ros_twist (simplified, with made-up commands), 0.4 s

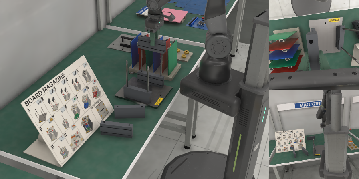R 352 95 1057, 1 0 -100, -25 97 0, 24. Base. Camera -678 1440 1906, 54 -63 -55, -76 -65 0

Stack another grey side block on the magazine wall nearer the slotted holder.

twist: {linear: {x: -0.008, y: 0.006, z: -0.026}, angular: {x: -0.07, y: -0.12, z: 0.00}}
gripper: {position: 0.001}
cmd_vel: {linear: {x: 0.000, y: 0.000}, angular: {z: 0.000}}
